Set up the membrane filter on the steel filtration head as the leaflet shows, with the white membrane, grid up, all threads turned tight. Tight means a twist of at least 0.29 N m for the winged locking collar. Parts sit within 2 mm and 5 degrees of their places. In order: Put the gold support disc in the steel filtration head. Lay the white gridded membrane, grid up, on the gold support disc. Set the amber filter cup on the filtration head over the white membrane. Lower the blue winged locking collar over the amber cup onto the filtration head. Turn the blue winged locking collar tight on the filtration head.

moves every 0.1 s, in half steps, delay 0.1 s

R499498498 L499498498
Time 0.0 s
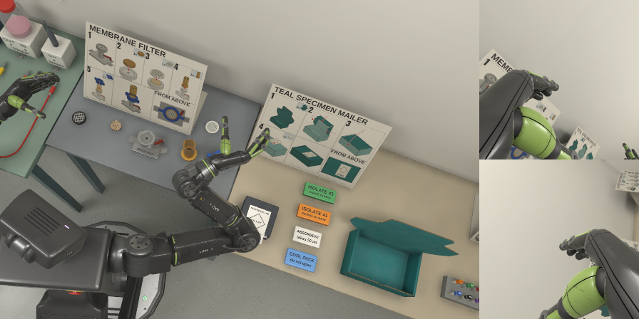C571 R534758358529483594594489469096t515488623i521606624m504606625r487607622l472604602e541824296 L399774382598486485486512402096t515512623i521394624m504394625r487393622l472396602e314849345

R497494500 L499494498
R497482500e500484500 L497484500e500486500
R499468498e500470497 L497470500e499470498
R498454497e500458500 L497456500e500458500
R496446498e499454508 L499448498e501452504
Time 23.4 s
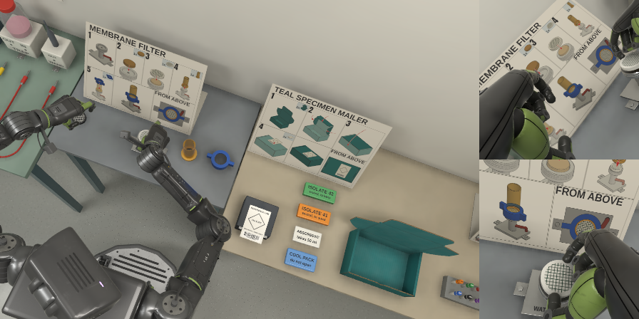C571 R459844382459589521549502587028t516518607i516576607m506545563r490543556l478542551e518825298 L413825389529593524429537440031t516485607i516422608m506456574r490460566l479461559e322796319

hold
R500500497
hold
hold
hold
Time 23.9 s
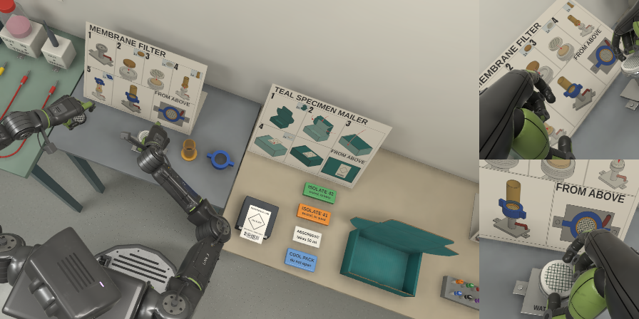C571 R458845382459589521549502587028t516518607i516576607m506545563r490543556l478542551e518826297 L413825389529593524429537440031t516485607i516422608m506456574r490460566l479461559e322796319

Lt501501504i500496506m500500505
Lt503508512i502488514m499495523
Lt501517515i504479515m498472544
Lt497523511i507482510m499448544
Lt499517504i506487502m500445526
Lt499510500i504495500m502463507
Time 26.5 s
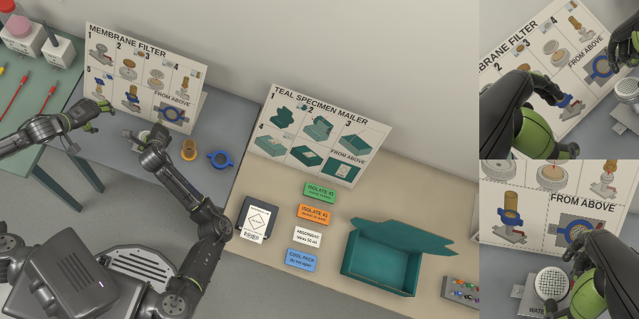C571 R464837381459589521549502587036t515512613i515582613m506543574r490540566l479539559e522822297 L432826386531594516442532425062t515491624i523414625m506415625r490459566l479461559e335806330

R592446483 L599500483480474491500
R597450481 L596502482480474491500e597528548
R600452481 L596502482481474492500e601522543
R600454481 L596502482481474492500e606520536
R600454481 L596502482480474491500
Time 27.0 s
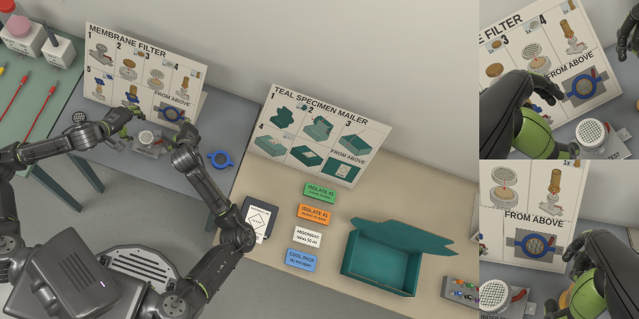C571 R487825377459589521549502587036t515512613i515582613m506543574r490540566l479539559e536817291 L456826382535593507463521410062t515491624i523414625m506415625r490459566l479461559e356813340

R597454481 L596504482480474491500
R596452482 L596502482480474491500
R590458484 L594506483481476492500
R570466488 L586518485485480494500
R547476491 L570530488488484494500e572508491
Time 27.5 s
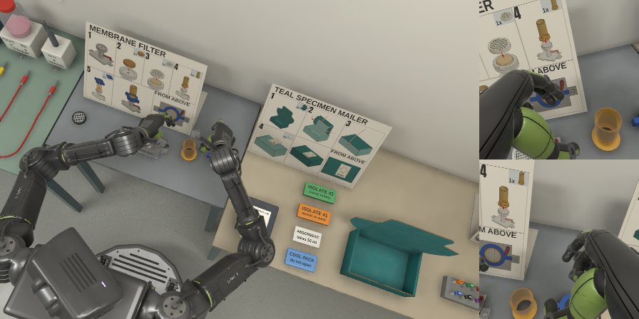C571 R514813373459589521549502587036t515512613i515582613m506543574r490540566l479539559e550810281 L485829377542591498487503401062t515491624i523414625m506415625r490459566l479461559e391817344

R521486494500500500500 L545536492e541510490
R503494498 L523530497499496498500
L506518498
L499504498
hold
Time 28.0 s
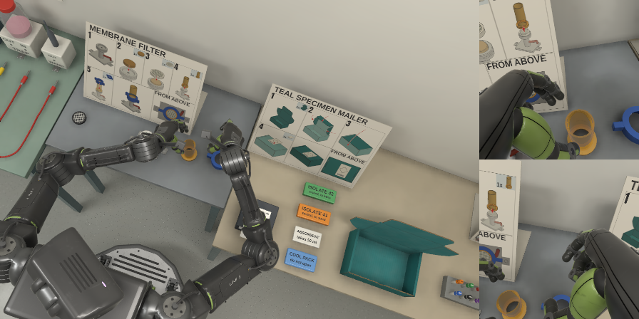C571 R517812372459589521549502587036t515512613i515582613m506543574r490540566l479539559e551809279 L492836376543590497492500400062t515491624i523414625m506415625r490459566l479461559e397819343

hold
hold
hold
R494498499 L494498499
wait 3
L507510497
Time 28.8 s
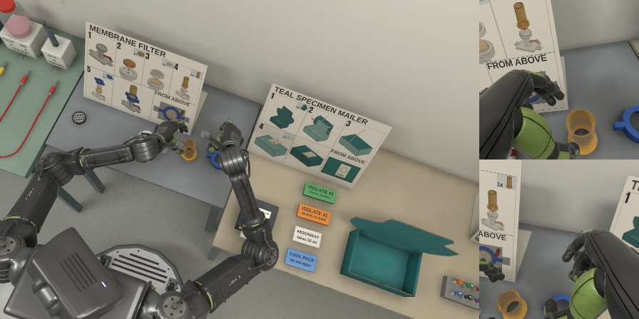C571 R517812372459589521549502587036t515512613i515582613m506543574r490540566l479539559e551809280 L491836376543590497492500400062t515491624i523414625m506415625r490459566l479461559e396819343

L518524493
R499498498 L521532491
L519534492
L515532496
L509528498
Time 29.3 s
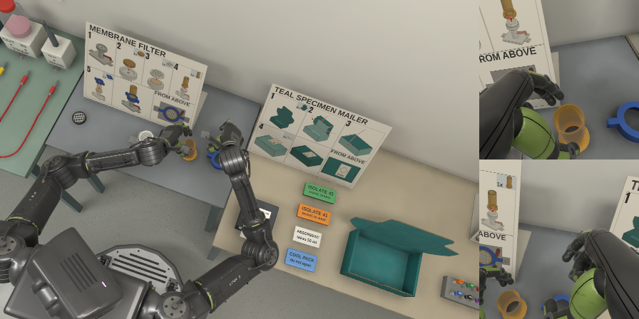C571 R517812372459589521549502587036t515512613i515582613m506543574r490540566l479539559e551809280 L496842375543590497492500400062t515491624i523414625m506415625r490459566l479461559e400822340

L503516498
L499504498
hold
hold
Lt500495500i500505500m500505500
hold
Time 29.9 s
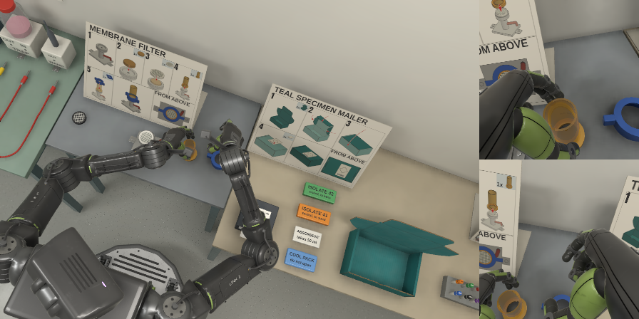C571 R517812372459589521549502587036t515512613i515582613m506543574r490540566l479539559e551809280 L497847375543590497492500400060t515491624i523415625m506416625r490459566l479461559e401824339

Lt500495500i500505500m500505500
Lt500496500i500505500m500505500
Lt500496500i500505500m500505500
Lt500496500i500505500m500505500
Lt500496500i500505500m500505500
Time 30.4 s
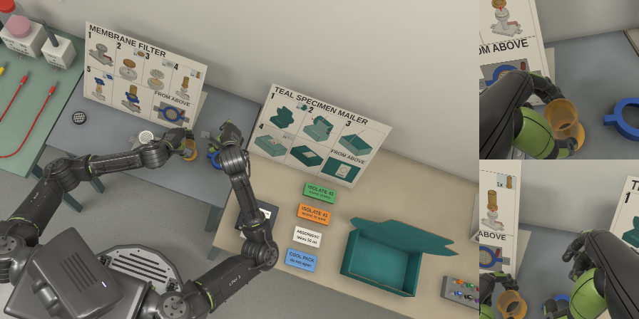C571 R517812372459589521549502587036t515512613i515582613m506543574r490540566l479539559e551809280 L497847375543590497492500400046t515484624i523423625m506423625r490459566l479461559e401824339

Lt500496500i500505500m500505500
Lt500496500i500505500m500505500
Lt500501500i500505500m500500499
Lt500496499i500501499m500502499
Lt500490498i500503499m500504498r500500497l500499498
Lt501485498i500504499m500506499l501500497
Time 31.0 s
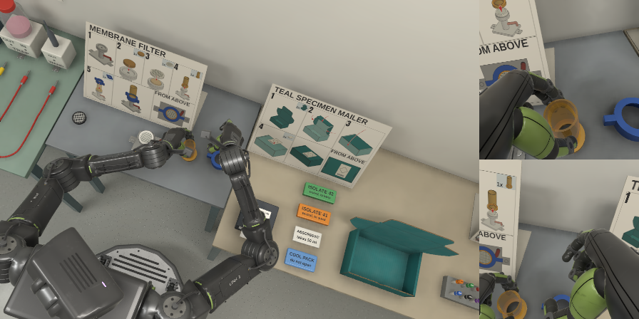C571 R517812372459589521549502587036t515512613i515582613m506543574r490540566l479539559e551809280 L497847375543590497492500400039t515482624i524428625m506428625r490459565l479461559e401824339

Li499505499r500500497l501500497
L496484498i499507499m500507499r500500497l501499498
L496462498m500508498r500500497l501500498
L490440500r500500497l500500498e498472517
L476424502499500498500e489466522
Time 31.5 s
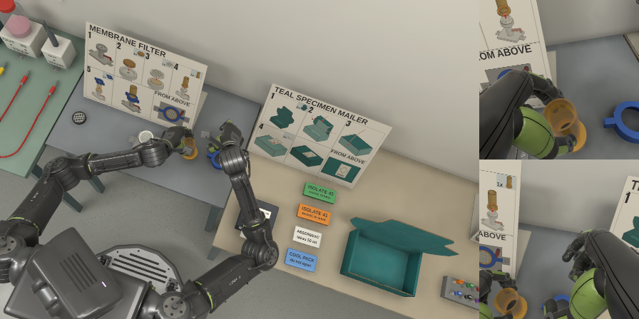C571 R517812372459589521549502587036t515512613i515582613m506543574r490540566l479539559e551809280 L497840375543590497492500400037t515481624i524429625m506428625r490460560l479461555e401821341

L451422506i499506499m500507498r500500497l500500498e471470521
L427432507500498500500e450478517
L408446510500496500500e434486514
L401458510500496500500r499499498l500499499e425492509
L398470510500496500500e419496501
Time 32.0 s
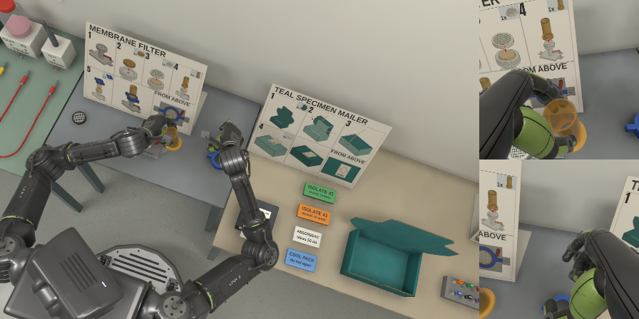C571 R517812372459589521549502587036t515512613i515582613m506543574r490540566l479539559e551809280 L477824377544590498495500400038t515481624i523429625m506428625r490459558l479460553e386816345

L395480512499494498500e414498495
L395492512r500498499l500499499e410500487
L399500512498496501500e411502482
L415502509500496500500
L437502507500496500500
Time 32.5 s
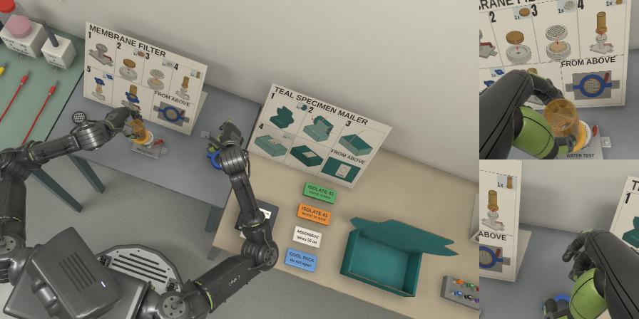C571 R516812372459589521549502587036t515512613i515582613m506543574r490540566l479539559e551809279 L453822381544590499499500400038t515481624i523429625m506428625r490457556l478459551e367816343

L461500503
hold
hold
hold
L499496498
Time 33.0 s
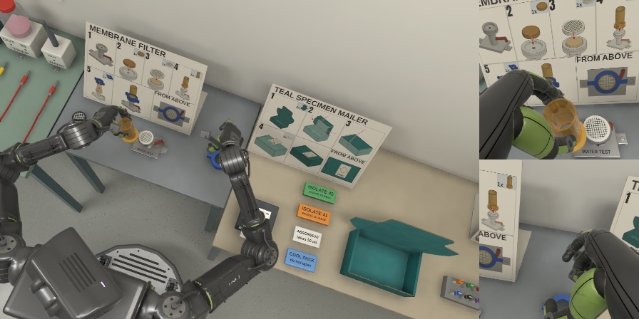C571 R516812372459589521549502587036t515512613i515582613m506543574r490540566l479539559e551809279 L446822382544590500500500400038t515481624i523429625m506428625r490457556l478459551e359816340

L510498500
L530500499500500503500
L547502498499500506500
L557504498501500507500
L552506497
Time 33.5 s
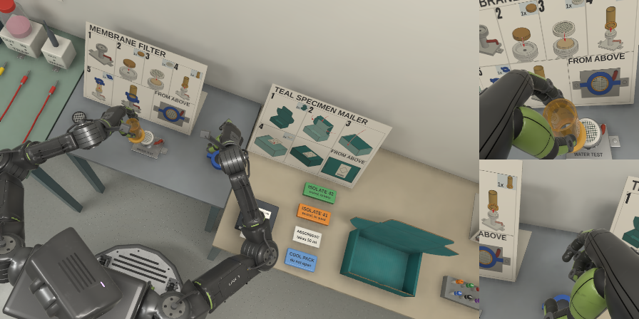C571 R516812372459589521549502587036t515512613i515582613m506543574r490540566l479539559e551809280 L453823382542591500500500400037t515481624i523429625m506428625r490457556l478459551e365816342

L537508498501500504500
L519508498
L506508498
L499510498
L499510498
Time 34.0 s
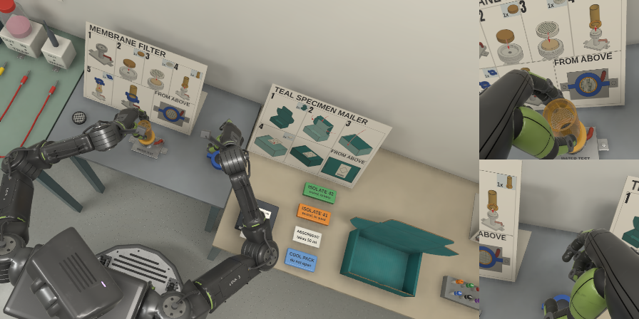C571 R517812372459589521549502587036t515512613i515582613m506543574r490540566l479539559e551809279 L460826382539592500500500400038t515481624i523429625m506428625r490457556l478459551e374816344

L499506498
L499502498
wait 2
Rt500499501i500501502m500500501
Rt501495505i502507507m499501511
Rt503488510i503515511m499514535
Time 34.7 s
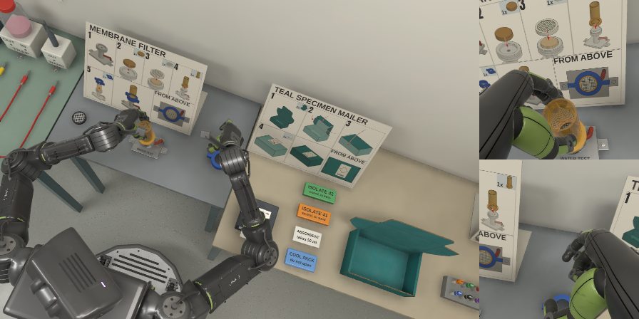C571 R517812372459589521549502587037t515511613i515583614m506543575r490540566l479539559e551809279 L460827382540592500500500400037t516481624i523429625m507428625r490457556l478459551e373817343

Rt500481509i506519508m499537546
Rt498483505i507512504m501557537
Rt499489501i504504501m501549516
Rt500495499i503503500m501528502
Rm501510499
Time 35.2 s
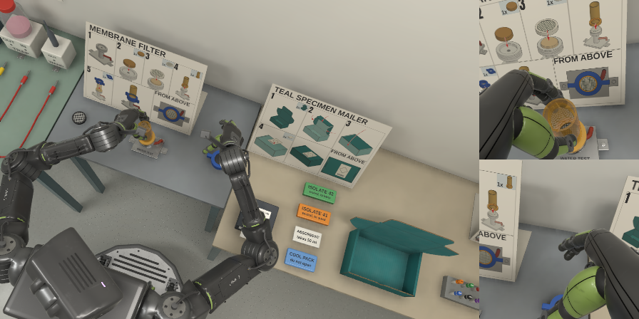C571 R517812372459589521549502587096t515488623i522604625m506603626r490540566l479539559e551809279 L460827382540592500500500400037t516481624i523429625m507428625r490457556l478459551e373817343

hold
hold
R509516493501504502500t500508502i500496501m500495500 Lt501489498i500504499m500506498
R519538485501508502500t500510502i500495501 Lt500496500i500502500m500502500
R531562478504510502500i500494501m500495500 Lt500501500i500499500m500499500
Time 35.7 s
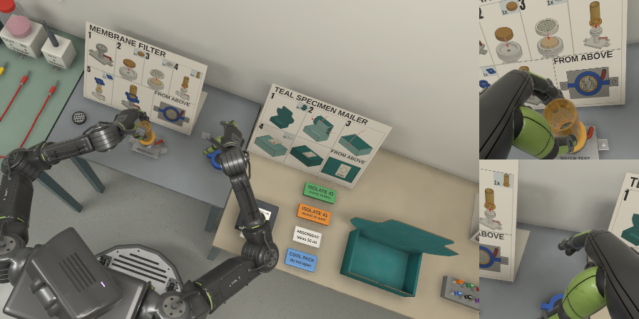C571 R518815371459589522551502586096t515491624i523603625m507603625r490540566l479539559e551810278 L460827382540592500500500400038t516481624i524429625m507428625r490457556l478459551e373817343

R538576474505514503500i500494500m500495500e518534437 L499498498t500503500i500497500m500497500
R543586471505516503500t500503500i500498500m500498500 Lt500505500i500495500m500495500
R542586472504516502500t500507501i500497501m500496501r500500498l500501498 L498492497t499510500i500489500m500488500r500501504l500501503
R528584480504512502500t500501500i500499500m500498500r500501500l500501500 L489474499t499506500m500491500
R514580492504510502500t500497500r500500501l500500501 L477456500i500494500r500503504l501503504e486476508
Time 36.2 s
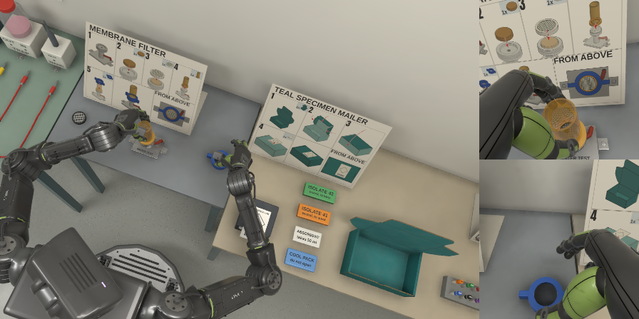C571 R529836366460586531561500579081t515501625i523597626m506597626r490540565l479539558e555819262 L460826381539592500500500400055t515489625i524420626m507419625r490458558l478459553e373817344

R498562501r500500501 L463450502504506502500r500501505l501501504
R488540507 L450456502510514503500r500501505l501501504
R489518506 L443476505514522504500r500500504
L439498507518528506500l500500502
R497498500 L441508506520530509500r500500501
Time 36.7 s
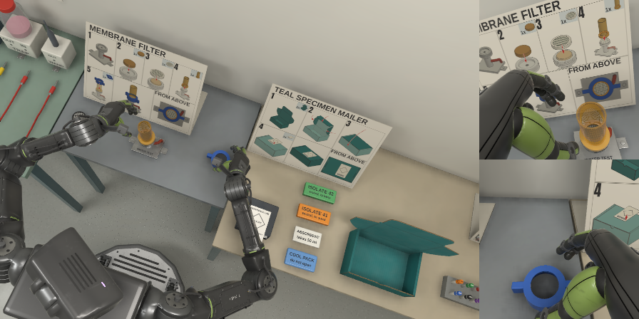C571 R528849367460586533564500577084t515497625i523596625m506596625r490540566l478539560e553825258 L447818383536593504485510402059t515490625i524416626m507416625r490460565l479461559e359812342

L444510507520530509500r500500501
L444512507519530508500
L444512507521530507500
L444512507521530507500
L444510507519530508500
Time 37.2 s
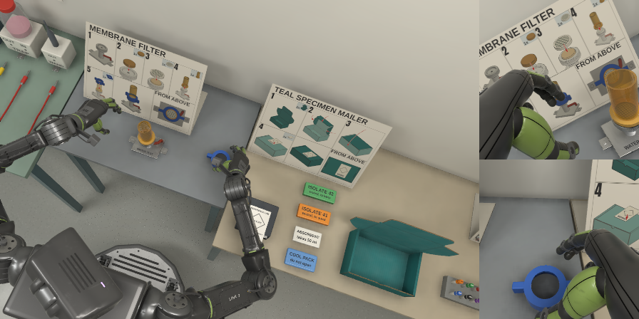C571 R528849367460586533564500577084t515497625i523596625m506596625r490540566l478539560e552825258 L433821385532594512460524412059t515490625i524416626m507416625r490460566l479461559e343811334

L444510507519528508500
L445512505519528508500
L445512505519530508500
L448510506519528508500
L460508504515522506500
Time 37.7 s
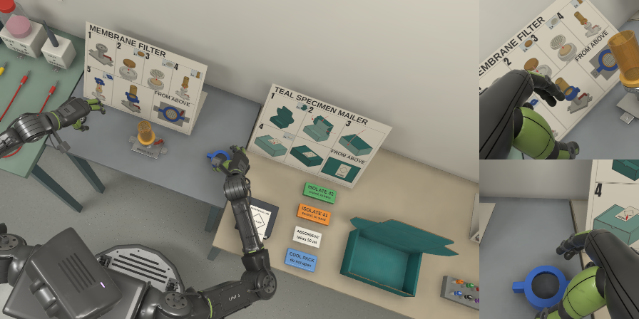C571 R528849367460586533564500577084t515497625i523596625m506596625r490540566l478539560e552825258 L418824388529593520436535432059t515490625i524416626m507416625r490460566l479461559e327804322

L473506501511514504500
L486502501
R500498497
hold
hold
hold
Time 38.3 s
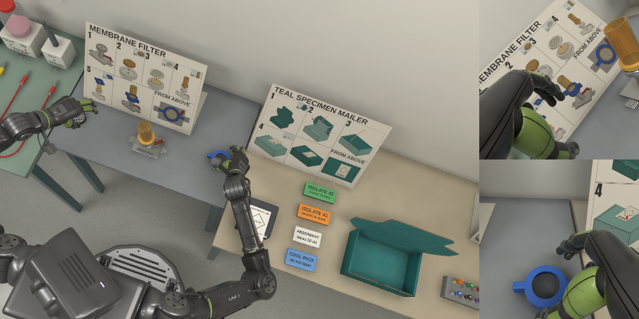C571 R528849367460586533564500577084t515497625i523596625m506596625r490540566l478539560e552825258 L413825389529593524430537440059t515490625i524416626m507416625r490460566l479461559e322800318

L500498497500502500500
R503498498 L502498496
hold
L503498498
hold
hold
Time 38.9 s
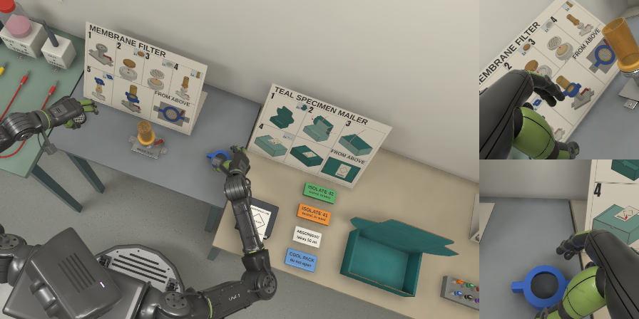C571 R528849367460586533564500577084t515497625i523596625m506596625r490540566l478539560e553825258 L414826389529593524429537440059t515490625i524416626m507416625r490460566l479461559e323801318

R494508502
R489520506
R487530506
R489530506
R493528503
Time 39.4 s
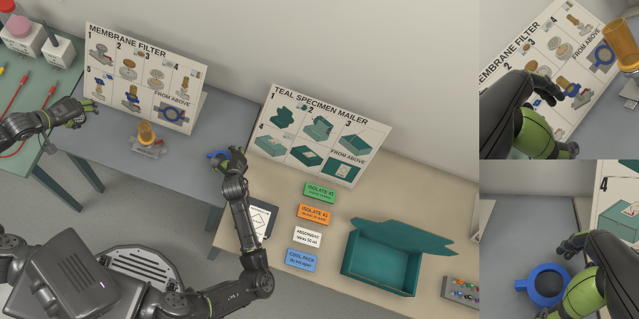C571 R526854368460586533564500577084t515497625i523596625m506596625r490540566l478539560e550828259 L414826389529593524429537440059t515490625i524416626m507416625r490460566l479461559e323801318

R494522502
R497512500
hold
hold
Rt500503500i500495500m500495500
hold
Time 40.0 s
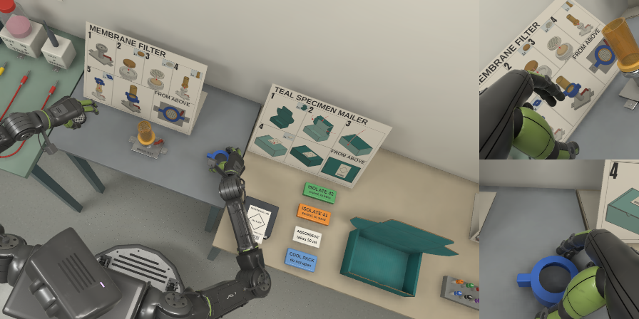C571 R525858369460586533564500577084t515497625i523596625m506596625r490540566l478539560e549829259 L414826389529593524429537440059t515490625i524416626m507416625r490460566l479461559e323801318

Rm500495500
Rt500503500i501496500m500495500
Ri501495500m500495500
Rt500503500m500495500
Ri500495500m500495500
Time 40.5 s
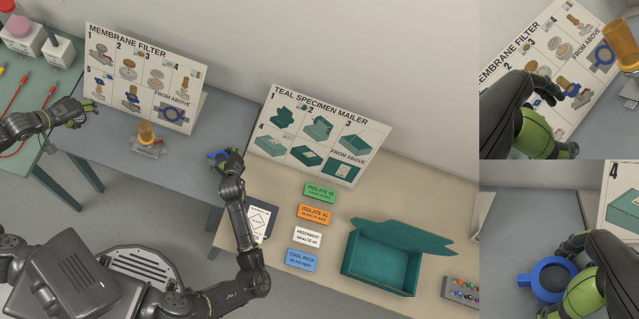C571 R525858369460586533564500577072t515502625i524588625m506588625r490540566l478539560e549829259 L414826389529593524429537440059t515490625i524416626m507416625r490460566l479461559e323801318

Rt500502499i500495500m500495500
Rt500502499i500495500m500495500
Rt500498500i500495500m500499500
Rt500502500i499500500
Rt500508501i499499500m500498500r500500499l501500499
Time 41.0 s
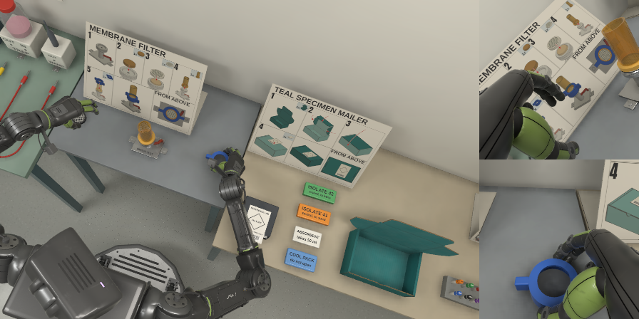C571 R525858369460586533564500577065t515502624i524582625m506583625r490540566l478539560e549829259 L414826389529593524429537440059t515490625i524416626m507416625r490460566l479461559e323801318

Rt500515500i499497500m500495499r500500497l501500497
Rt501516500i500494500m500493499
R500494500t501514500i500493500r500500497l501500497
R500474500m500492499r500500497l501500497
R500448500i499493499r500500497
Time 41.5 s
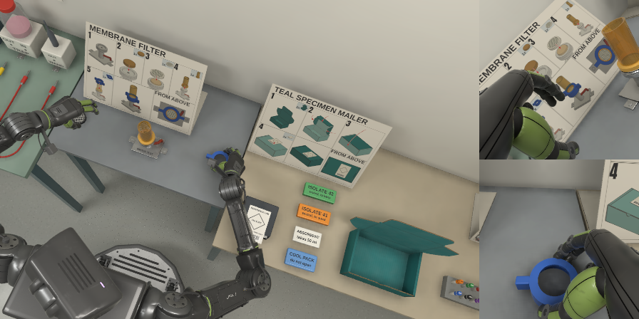C571 R525858369460586533564500577062t515505625i524583626m506583625r490540563l479539557e549829259 L414826389529593524429537440059t515490625i524416626m507416625r490460566l479461559e323801318

R502426499r500500497l500500498
R499414498r500500497l500500498e516466520
R490408500e514464527 Le498492501
R480412503500498500500i500494500r500501498l500501498
R455420508500496500500
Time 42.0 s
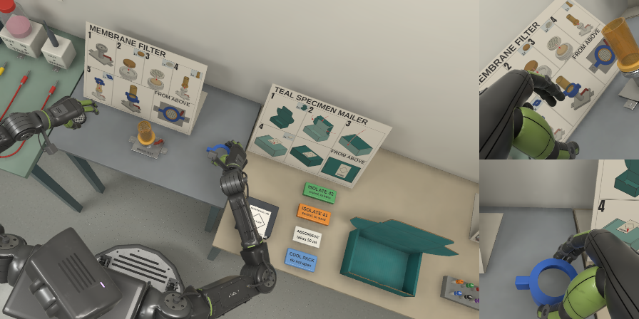C571 R525839369461586533564500577062t515505625i524582625m506582625r490540559l479539553e552823264 L414826389529593524429537440059t515490625i524416626m507416625r490460566l479461559e322800318

R432430514498494501500
R413444516498492501500t500514500r499501499l500501499
R404454518500490500500
R403458519500490500500
R403458519500490500500r500501499l500501499
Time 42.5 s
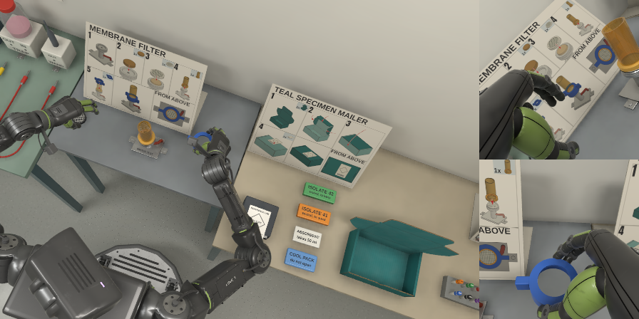C571 R506822373459586530559500581062t515505625i524582626m506582626r490541557l478541551e546818279 L414826389529593524429537440059t515490625i524416626m507416625r490460566l479461559e322800318

R403458519500490500500e453480563
R401460517501492502500e450474563
R403464516501492502500
R406470517500492500500
R417482515
